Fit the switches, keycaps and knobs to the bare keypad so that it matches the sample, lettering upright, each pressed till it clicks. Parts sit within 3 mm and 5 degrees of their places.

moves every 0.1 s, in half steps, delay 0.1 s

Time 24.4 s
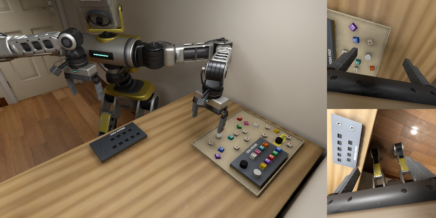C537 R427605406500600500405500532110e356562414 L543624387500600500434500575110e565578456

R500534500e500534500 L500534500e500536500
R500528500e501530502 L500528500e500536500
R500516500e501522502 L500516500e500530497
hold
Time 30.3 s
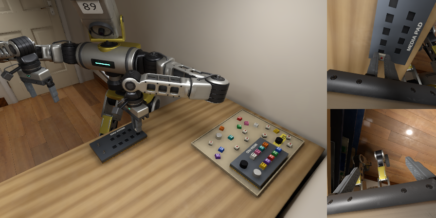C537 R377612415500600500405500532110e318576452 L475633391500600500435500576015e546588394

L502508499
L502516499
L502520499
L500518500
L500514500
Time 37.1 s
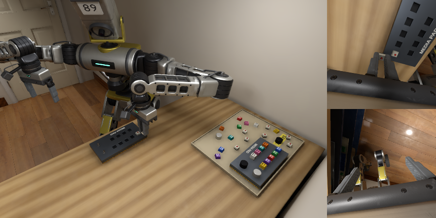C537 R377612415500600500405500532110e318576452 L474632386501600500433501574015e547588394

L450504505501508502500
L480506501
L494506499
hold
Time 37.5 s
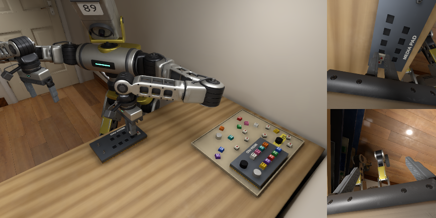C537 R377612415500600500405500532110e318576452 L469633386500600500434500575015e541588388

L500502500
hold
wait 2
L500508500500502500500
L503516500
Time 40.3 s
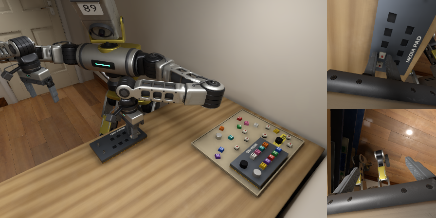C537 R377612415500600500405500532110e318576452 L471635386500600500435500576022e543589390

L581488488500504500500
L607496485500504500500
L623498482500504500500
L628500483500506500500
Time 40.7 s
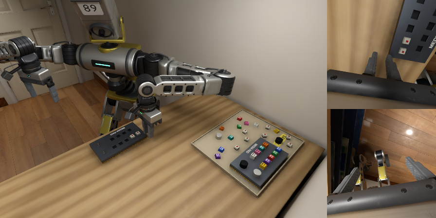C537 R377612415500600500405500532110e318576452 L494633383500600500437500578022e559587413

L628500483500506500500
L630500482502506499500e527492602
L630500482500506497500e514498584
L630502482499504498500e508498573
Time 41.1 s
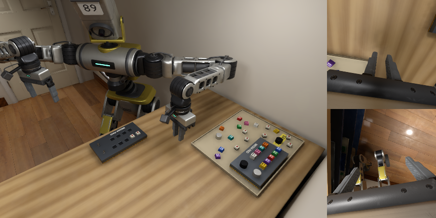C537 R377612415500600500405500532110e318576452 L522633379499600500441499580022e566585436

L628502483499504498500e503498554
L627500481499506498500e501500536
L628500480500506500500
L624500481502506499500
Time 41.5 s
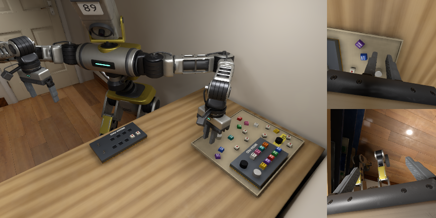C537 R377612415500600500405500532110e318576452 L555634375499600500444499583022e566585446

L613500483500506497500
L582504487
L549508491499502498500
L522510492
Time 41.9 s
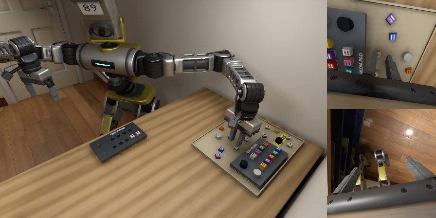C537 R377612415500600500405500532110e318576452 L571635373499600500446500584022e566584445

L506512498e500506497
L499508498e500506500
Le500502500
hold
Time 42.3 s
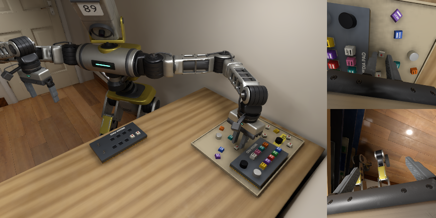C537 R377612415500600500405500532110e318577452 L571636373500600500446500584022e566585444

hold
L500506500
L501512502
L501516502500502500500
L500518500500502500493
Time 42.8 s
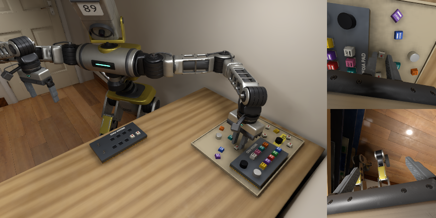C537 R377612415500600500405500532110e318577452 L571638373500600500446500584022e566585445

L500516500
L500510500
hold
L500502500500500500492
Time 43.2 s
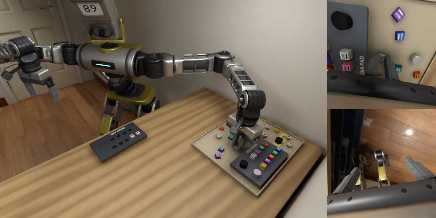C537 R377612415500600500405500532110e318576452 L571640373500600500447500585016e566585445

L500502500500500500492
L500502500500500500493
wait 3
L500498500
L497482500
L487466500500498500500
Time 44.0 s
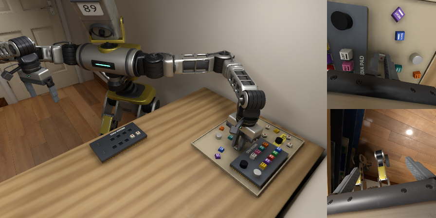C537 R377612415500600500405500532110e318577452 L571639373500600500447500585015e566584445

L460462505
L428470507500498500500e501506504
L398484508500496500500e500508497
L378496509501494502500e500500487
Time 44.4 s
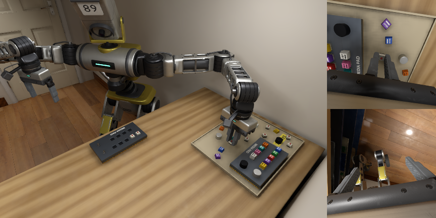C537 R377612415500600500405500532110e318576452 L559632374500600499445501584015e566585445

L370500511501494502500e500500474
L370500511501496502500e500504462
L370500511501496502500e497506446
L370500511501494502500
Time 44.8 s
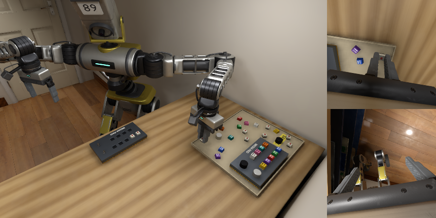C537 R377612415500600500405500532110e318576452 L527632376501600500442500581015e566585437

L370500511498494501500
L370500511500496503500
L370500511501496502500
L368502510501494502500
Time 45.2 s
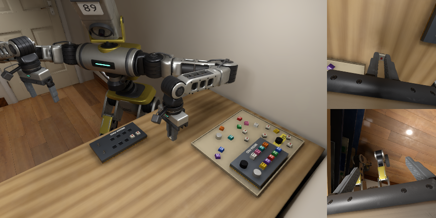C537 R377612415500600500405500532110e318576452 L502632379500600500439500579015e560587415

L370502511501494502500
L372500512500494500500e412504380
L391500509e413498403
L415500507500496503500
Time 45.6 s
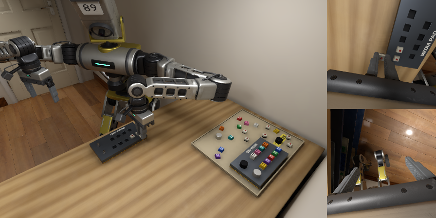C537 R377612415500600500405500532110e318576452 L474632381501600500436501577015e542588389

L451504504
L480506501
L496506501500500500500
hold
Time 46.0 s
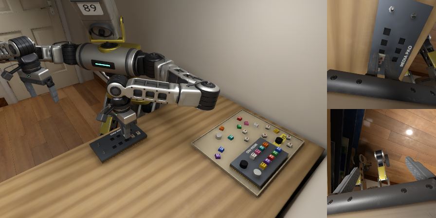C537 R377612415500600500405500532110e318576452 L465633382500600500435500576015e536589384

hold
L500510500
L500518500
L502520499
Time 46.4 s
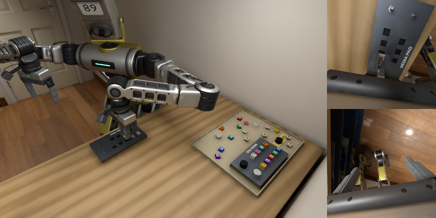C537 R377612415500600500405500532110e318576452 L465635382500600500435500576015e536590384

L502518499
L500514500
L500510500
L500510500
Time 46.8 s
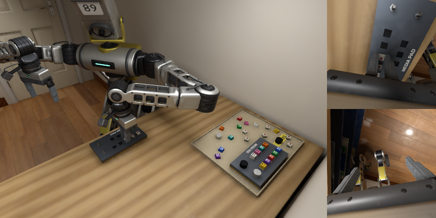C537 R377612415500600500405500532110e318576452 L465638382500600500435500576015e536591385

L500514500
L500518500
L500522500
L500522500
hold
